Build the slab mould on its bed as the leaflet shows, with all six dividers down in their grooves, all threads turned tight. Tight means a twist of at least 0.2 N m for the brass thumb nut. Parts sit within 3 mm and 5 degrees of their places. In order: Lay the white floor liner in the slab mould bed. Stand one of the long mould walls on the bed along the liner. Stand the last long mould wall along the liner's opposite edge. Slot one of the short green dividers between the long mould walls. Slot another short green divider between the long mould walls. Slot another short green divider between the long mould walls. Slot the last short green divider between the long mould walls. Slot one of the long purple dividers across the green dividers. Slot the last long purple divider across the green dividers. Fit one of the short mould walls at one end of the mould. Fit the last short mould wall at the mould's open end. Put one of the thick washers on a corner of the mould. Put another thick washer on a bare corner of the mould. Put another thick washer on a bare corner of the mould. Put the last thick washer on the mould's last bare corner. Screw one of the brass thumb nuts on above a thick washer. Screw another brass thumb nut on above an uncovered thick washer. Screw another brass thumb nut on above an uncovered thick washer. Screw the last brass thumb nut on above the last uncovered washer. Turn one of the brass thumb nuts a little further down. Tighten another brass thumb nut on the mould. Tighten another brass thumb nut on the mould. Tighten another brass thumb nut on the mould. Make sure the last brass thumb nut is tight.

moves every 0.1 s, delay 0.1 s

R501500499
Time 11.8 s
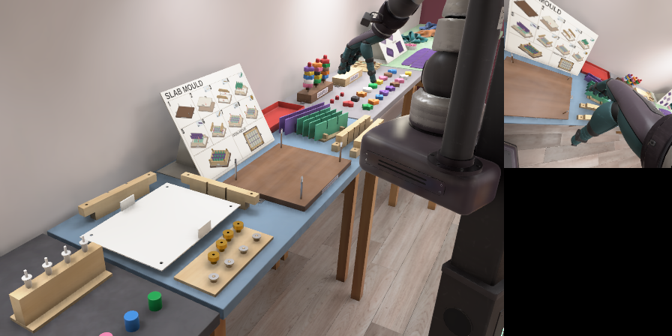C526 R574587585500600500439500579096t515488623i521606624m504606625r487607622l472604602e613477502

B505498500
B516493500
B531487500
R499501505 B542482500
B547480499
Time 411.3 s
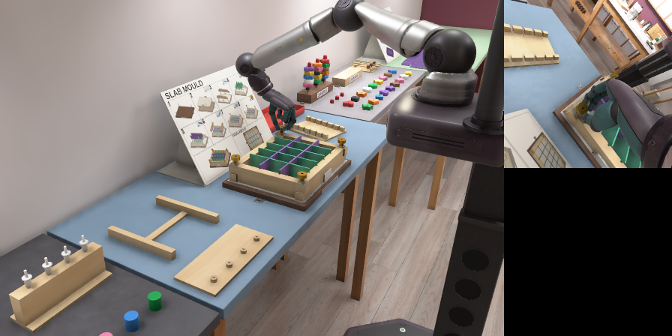C526 R525643626500600500599500485010t510534623i523564625m506555622r490543556l478542551e571549606

Rt511514495i498490496m500499499
Rt504505499i499496499m500501500
Rt500499500i500501500m500502501
Rt501497500i500503500m500504501
Rt503495500i500505500m500506501
R501499505t506490501i500509500m501514502r500498503l501498503
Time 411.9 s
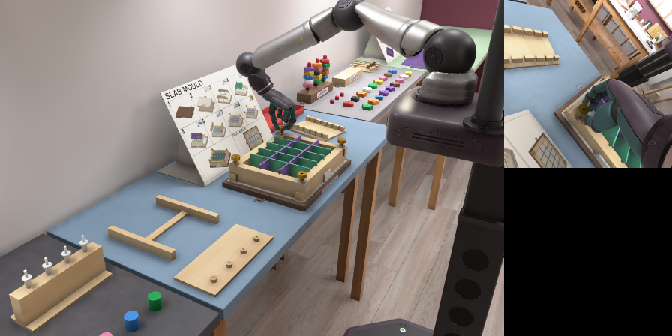C526 R525642627500600500599500484021t508529623i523568625m505560623r490543556l478542551e571548606

Rt509490501i501505500m501515502r500499503l501497504
Rt508491501i501502500m501511502r500498507l500498504
Rt503498500m500503501r500500504l501498504
Rt500501500r500499503
R501498500500499500500r500500502l501499503
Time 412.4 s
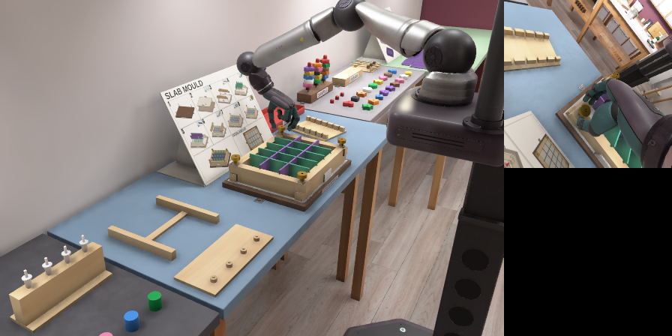C526 R525643628499600501599501485036t516521624i524571625m506572625r490541562l479539557e571548606

R502487499500493500500r500500502
R504476498500485500500r500500502
R507475496500471500500r500500502l500501501
R511483494500458500500
R513492492500449500500r500499501l500501501
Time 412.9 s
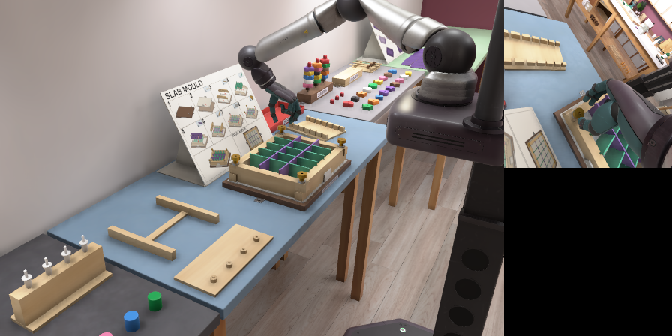C526 R528635627499600500597501523034t516522624i524571625m506571625r490541565l479539559e575538605

R513496492500446500500
R513498491500446500500
R514498491501446500500e526470498
R515498490501446500500e531471499
R517498489500446500500
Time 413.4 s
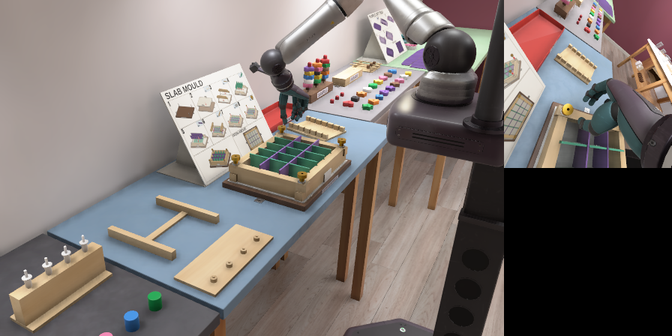C526 R533635624499600500555500584034t516522624i524571625m506571625r490540566l478539559e586523605

R519498488500446500500
R521498487500446500500
R524498485500447500500e545476495
R525498484500447500500e551480496
R528499483500446501500e557485496
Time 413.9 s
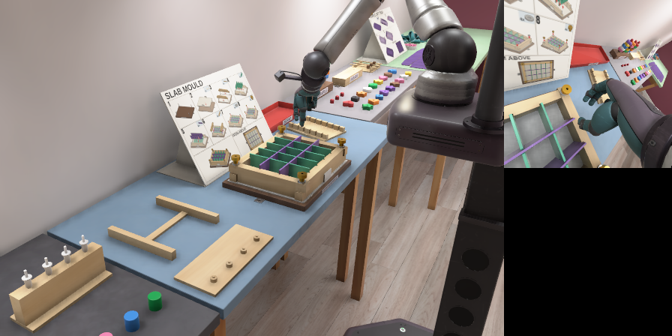C526 R542634618500600500475500597034t516522624i524571625m506571625r490540566l478539559e604512603

R530499482500446501500e562490496
R533499480500446501500e567495495
R534498479500446501500e570501493
R536498479500446501500e571506490
R536499479500446501500
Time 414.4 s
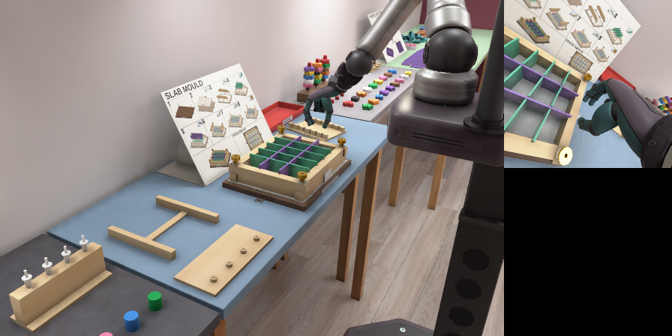C526 R556634609500600500411500546034t516522624i524571625m506571625r490540566l478539559e632509601

R537500480500447500500
R535502481500449500500e549519492
R530507485500457500500e534520498
R521512489500468501500e521522504
R512516495499482501500
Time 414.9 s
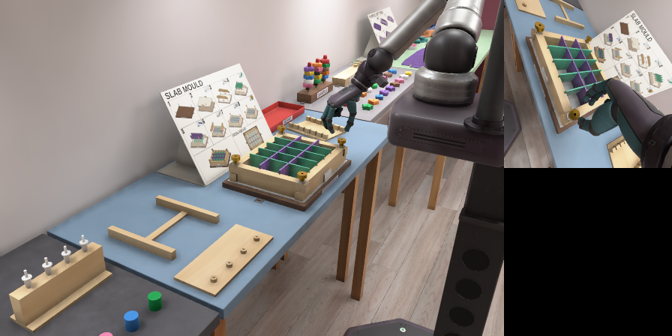C526 R571636601500600501404500473034t516522624i524571625m506571625r490540566l478539559e652517598

R504517498499492500500
R501517500
R500516500
R500511500
hold
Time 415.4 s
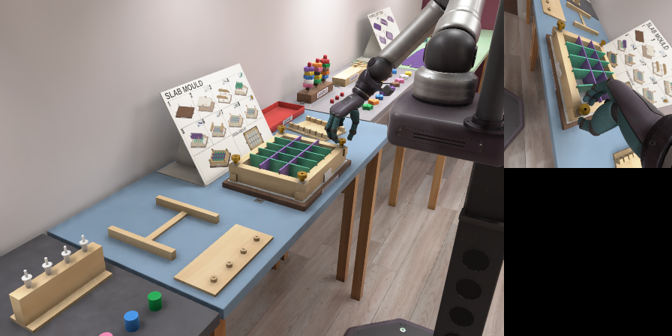C526 R572643601500600500405500469034t516522624i524571625m506571625r490540566l478539559e652523602

hold
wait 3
R499499499
R498499499
hold
R499500499
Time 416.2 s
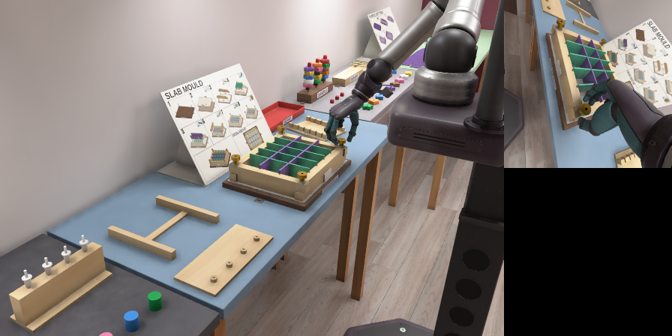C526 R571643601500600500405500469034t516522624i524571625m506571625r490540566l478539559e651524603

hold
hold
Rt499510500i500489500m500489500
hold
Rt500510500i500490500m500490500
Rt500499500i499499500m501500500
